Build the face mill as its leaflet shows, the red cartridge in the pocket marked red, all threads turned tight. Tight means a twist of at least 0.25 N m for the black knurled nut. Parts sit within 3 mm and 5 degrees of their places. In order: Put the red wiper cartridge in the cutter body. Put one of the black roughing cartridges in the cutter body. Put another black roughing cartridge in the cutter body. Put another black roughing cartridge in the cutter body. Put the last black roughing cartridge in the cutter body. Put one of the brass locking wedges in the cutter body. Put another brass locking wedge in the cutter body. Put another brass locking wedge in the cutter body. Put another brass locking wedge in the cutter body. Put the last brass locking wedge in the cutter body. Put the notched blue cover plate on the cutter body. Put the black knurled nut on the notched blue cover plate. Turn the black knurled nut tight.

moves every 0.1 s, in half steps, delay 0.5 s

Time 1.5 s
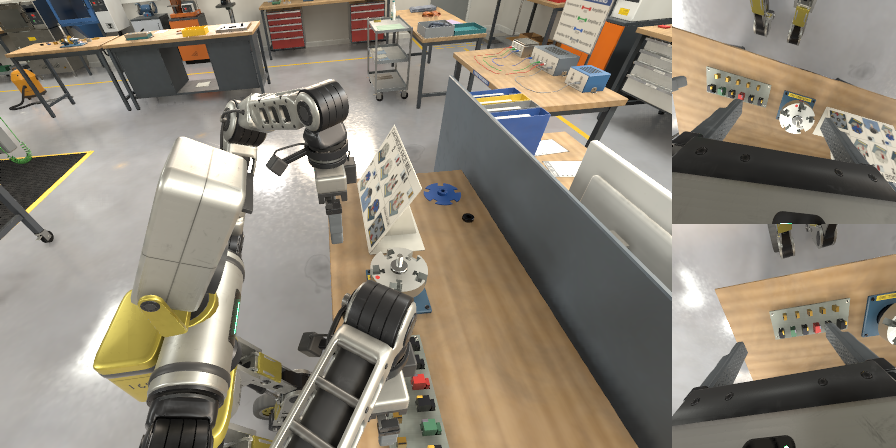C542 R504624295500600500490500600110e464581236 L490595363500600500490500599110e444566413

hold
R500496500 L500496500
R500482500e500482500 L500482500e500482500
R500466500e500464500 L500466500e500464500
R500452500e500454500 L500454500e500454500
R500446500e499454503 L500446500e501456497
R500448500e499456503 L500448500e502456495
R500458500e500458500 L500458500e500458500
R500460500e500458500 L500460500e500458500
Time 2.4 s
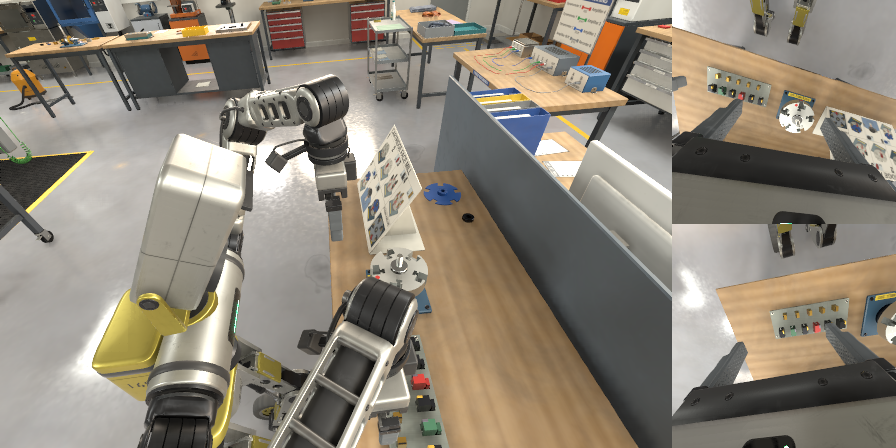C542 R504621295500600500490500600110e464580236 L490592363500600500490500599110e444565413

R500460500e500458500 L500460500e501458502
R500462500e502460499 L500462500e499458503
R500472500e501462497 L500472500e498460505
hold
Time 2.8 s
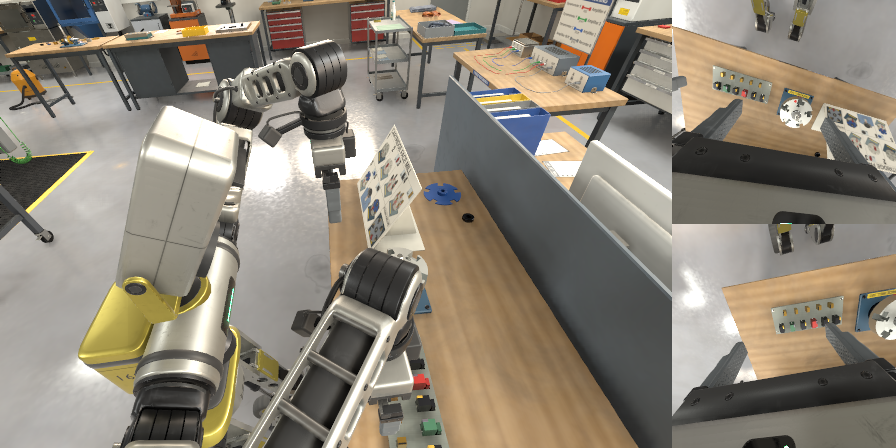C542 R504610295500600500490500600110e464570236 L490582363500600500489500599110e444555412

L500498500
hold
hold
hold
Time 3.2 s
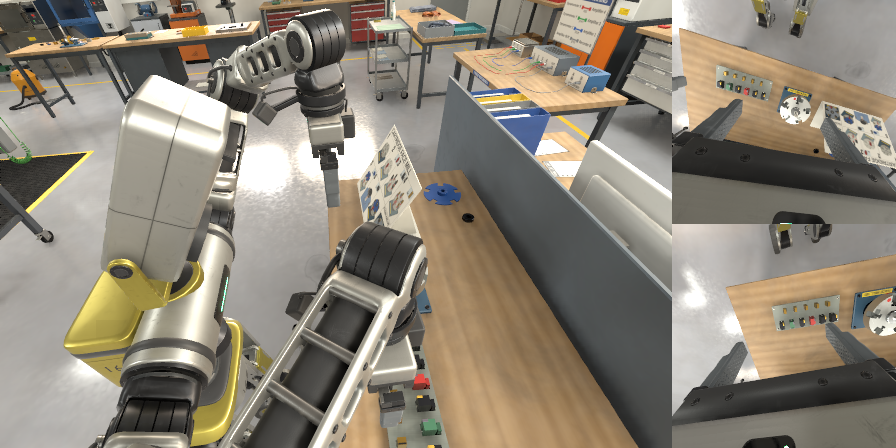C542 R504602295500600500490500599110e464562236 L490574363500600500489500599110e444546412

hold
B500500504
B500500510
B500500518
B500500526
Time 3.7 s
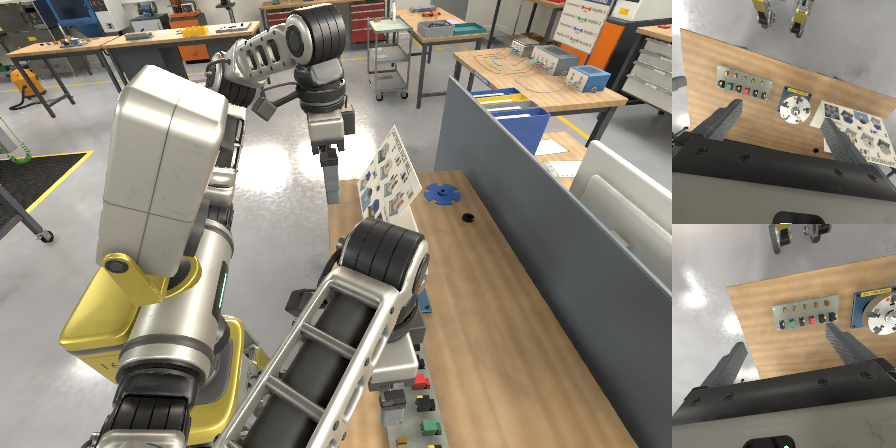C542 R504602295500600500490500600110e464559236 L490573363500600500489500599110e444543413

B500500533
R501500502 B500500540
B500500547
L499500503 B500500553
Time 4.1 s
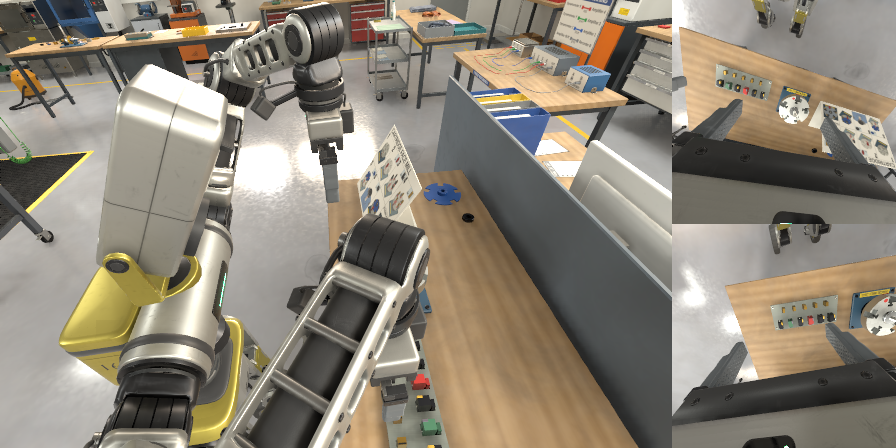C542 R505602297500600500488500599110e465559237 L489573365500600500488500599110e443543413

B500500559
R498500501 B500500564
B500500569
B500500573
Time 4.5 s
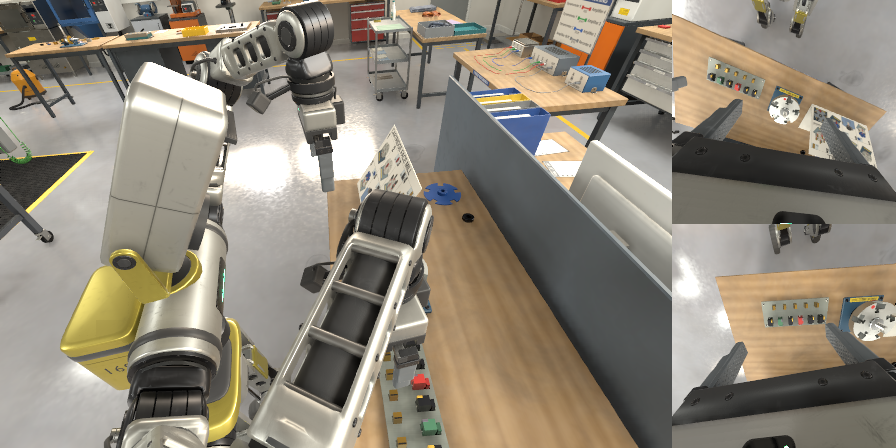C542 R508602307500600500478500598110e474559242 L485573373500600500477500597110e435543416

B500500577
B500500580
B500500582
R501500502 B500500584
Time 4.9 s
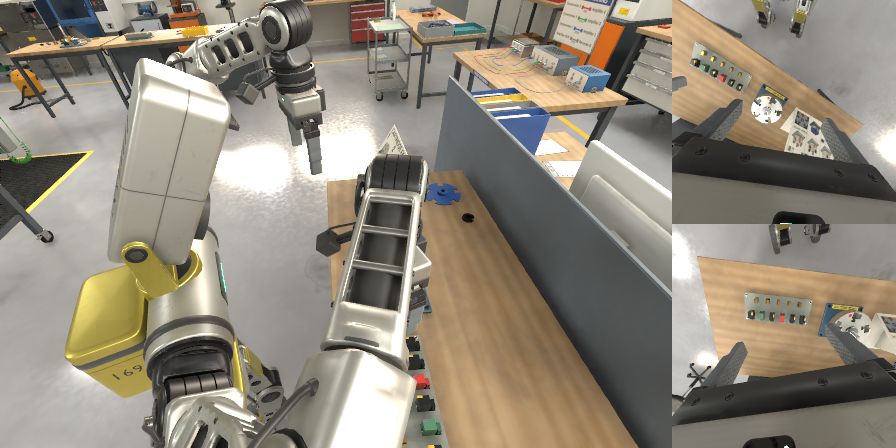C542 R511602325500600500461500592110e488559255 L477573386500600500460500592110e421543419

B500500586
B500500586
B500500586
B500500584
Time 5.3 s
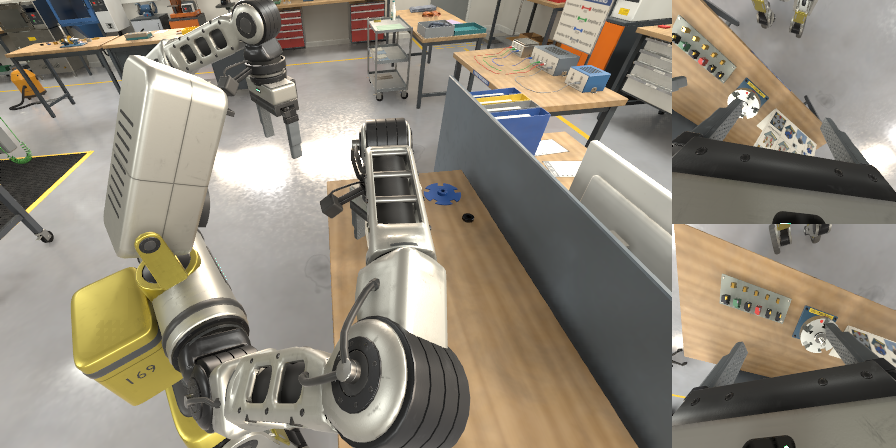C542 R510602348500600500441500581110e504559274 L463573400500600500440500580110e401543419

B500500583
B500500580
B500500578
R499498498 B500500574
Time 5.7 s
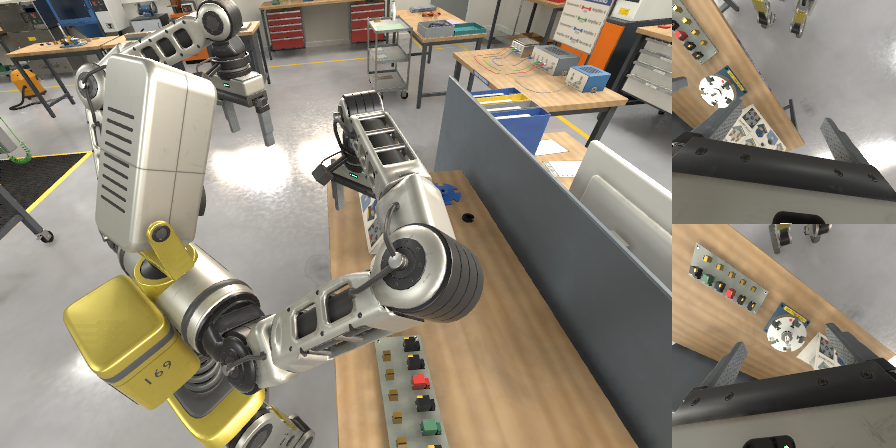C542 R503602373500600500422500563110e516559300 L444573411500600500422500563110e379543414

B500500570
B500500565
B500500560
B500500554
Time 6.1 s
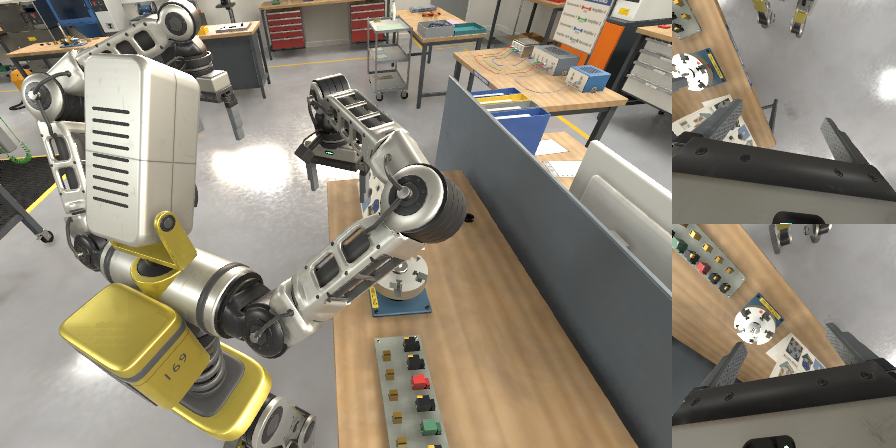C542 R491602394500600500409500542110e520559327 L424573417500600500409500542110e360543404

B500500547
R502500499 B500500541
B500500534
B500500527
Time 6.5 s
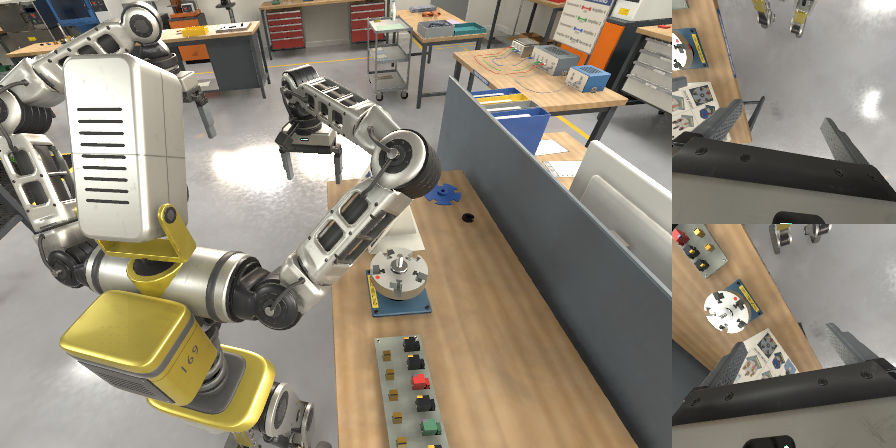C542 R476601409500600500403500523110e519559350 L407573418500600500403500523110e347543392

B500500519
B500500512
R502500499 L503500501 B501500505
B507500501
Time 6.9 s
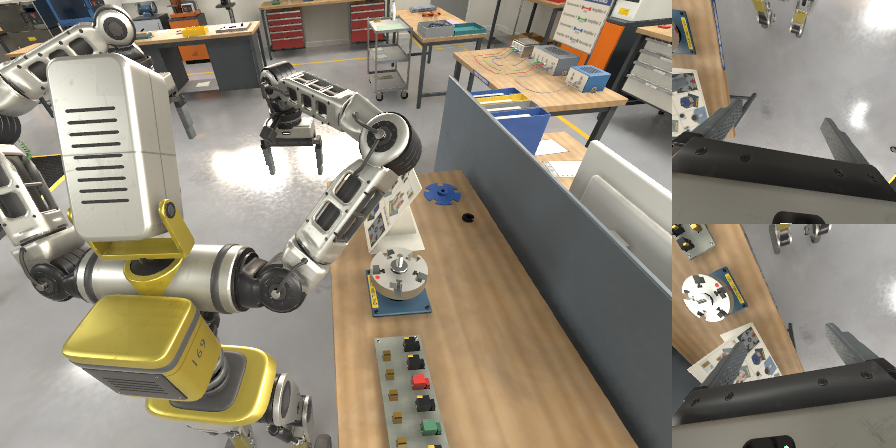C542 R465601417500600500400500510110e516559365 L395573417500600500400500509110e339543382

B518500499
B531500500
L499502507 B542500500
B551500500
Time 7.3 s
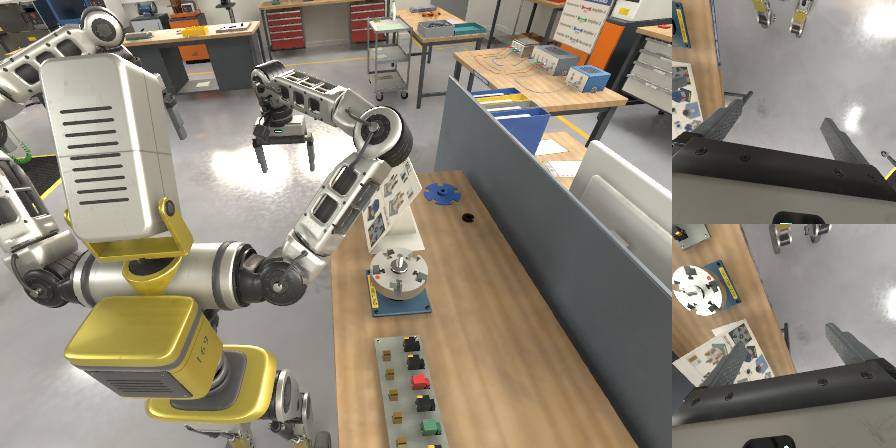C542 R461601420500600500400500505110e513559371 L391573416500600500400500504110e336543378

B558500500
B564500501
B567500501
B567500500
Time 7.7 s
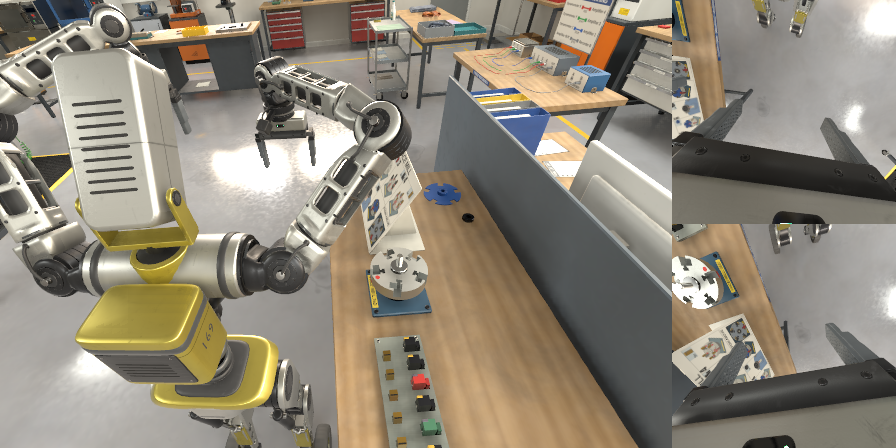C542 R462601428500600500400500505110e514559378 L392573424500600500400500504110e336543385

B564500500
B559500500
B553500501
B545500500
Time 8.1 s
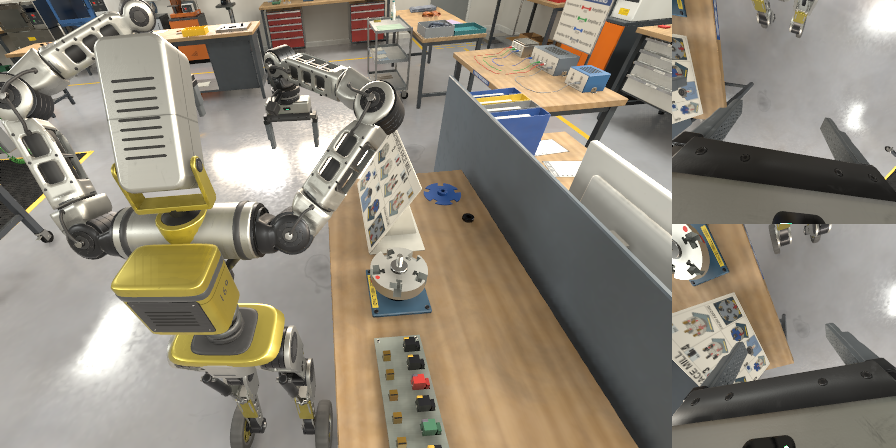C542 R463601454500600500400500505110e515559402 L393573450500600500400500504110e337543409

B534500500
B522500500
B510500500
B503500498
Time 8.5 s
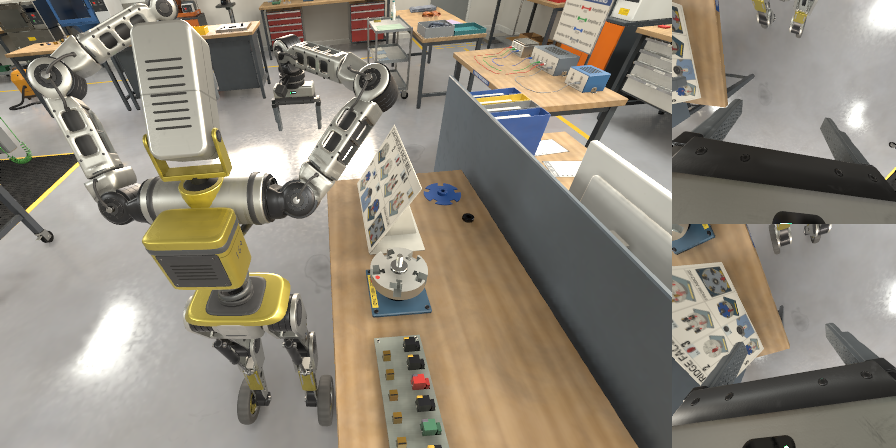C542 R464602481500600500400500505110e516559430 L394573477500600500400500504110e338543436

B500500492
B501500485
B502500478
R503502501 B503500471
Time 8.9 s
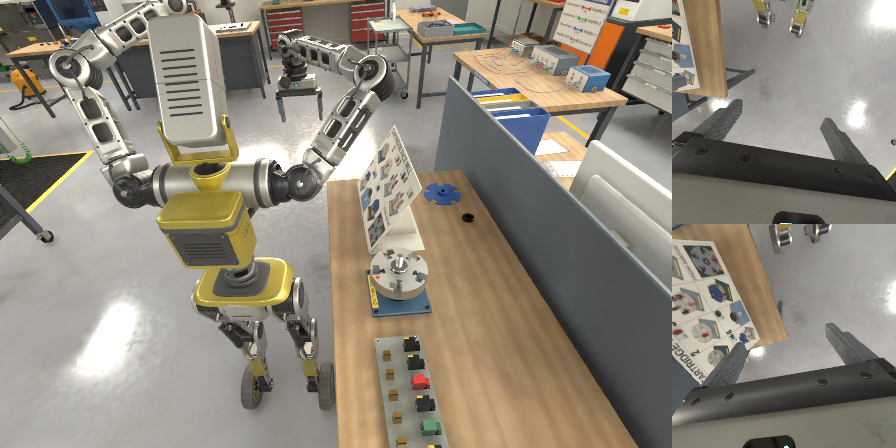C542 R465602494500600500400500505110e517559445 L395573490500600500400500504110e339543451

B503500464
L502500499 B503500458
B503500452
B504500446
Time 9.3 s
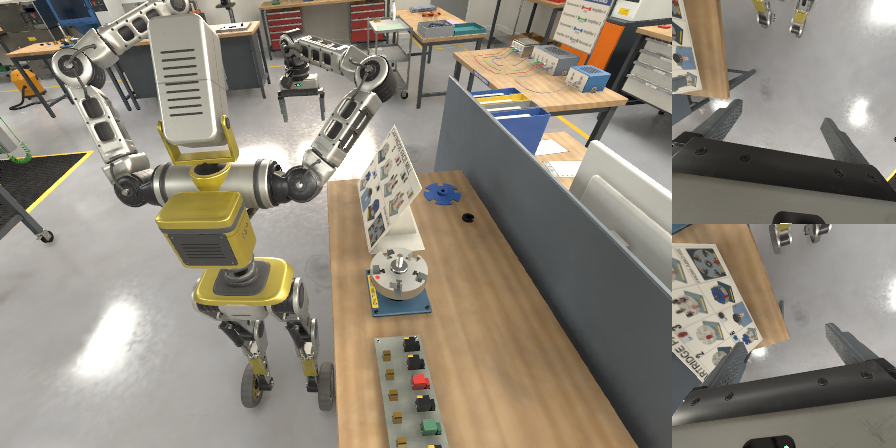C542 R467601493500600500400500508110e518559444 L397573491500600500400500507110e340543454

B504500441
B505500436
L502500499 B505500432
B505499428
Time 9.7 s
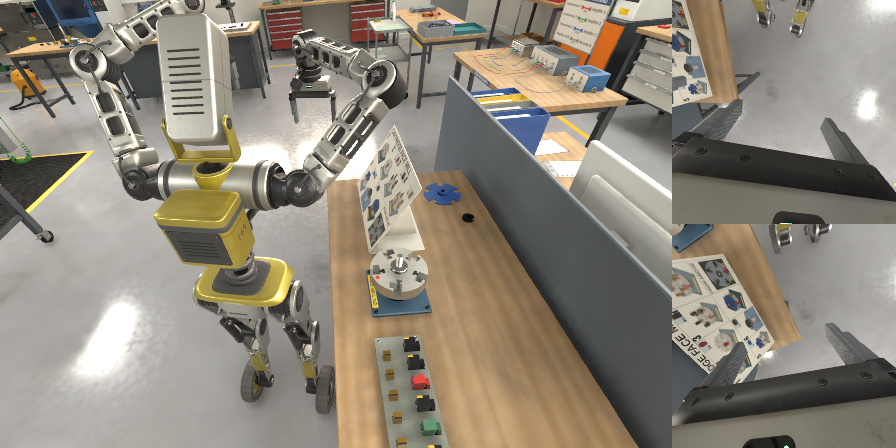C542 R477602487500600500402500519110e521559434 L407573493500600500402500518110e345543462

R502500499 B505499424
B506499420
B506500418
B506500416
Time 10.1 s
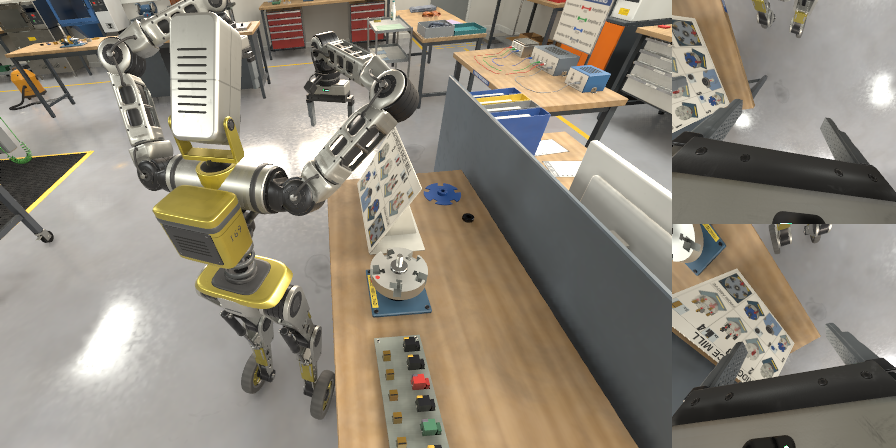C542 R490602477500600500407500536110e525559417 L423573495500600500406500535110e356543475

B506500415
B506499414
B506499414
B506499414
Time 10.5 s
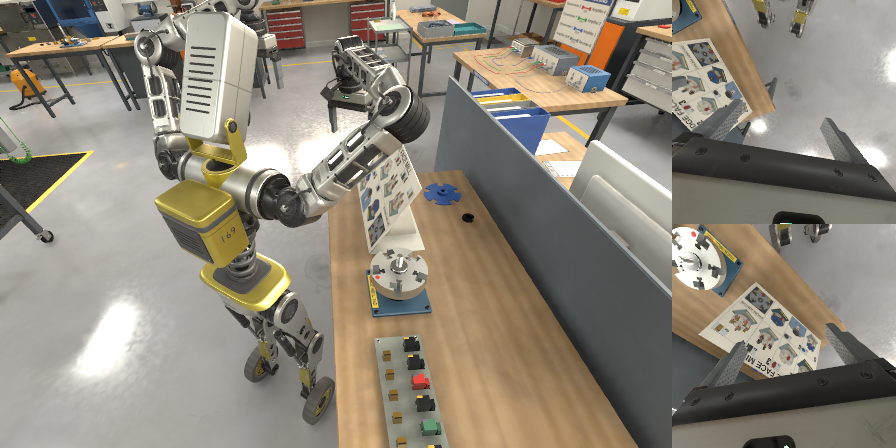C542 R505602459500600500417500556110e525559394 L443573493500600500417500556110e373543488

L500500500 B506500414
B506500416
B505500418
B505499421
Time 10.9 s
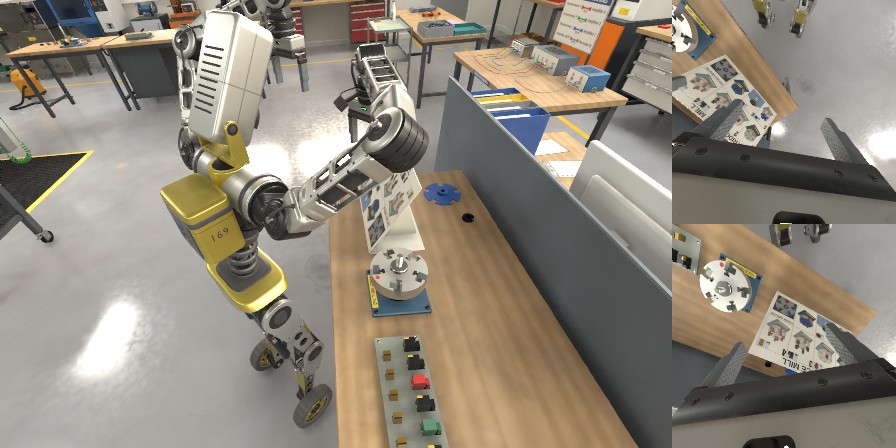C542 R516602438500600500434500575110e518559369 L464573485500600500434500575110e395543498

B505499423
B506500427
B505500431
B504500436
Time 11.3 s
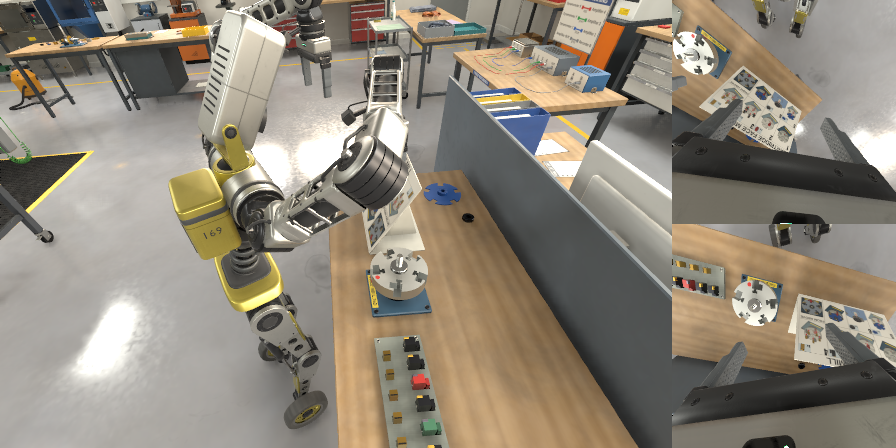C542 R520602414500600500455500589110e506559347 L483573473500600500454500589110e419543502

B504500441
B504500446
B504500452
R501500502 L501500502 B503500458
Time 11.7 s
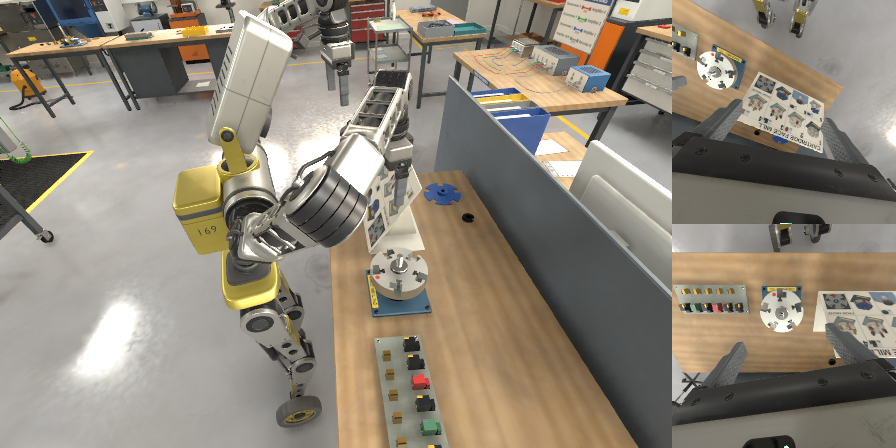C542 R520602392500600500476500597110e490559329 L496573457500600500475500597110e441543501

B502500464
B502500470
B502500477
R501500502 L501500502 B501500485
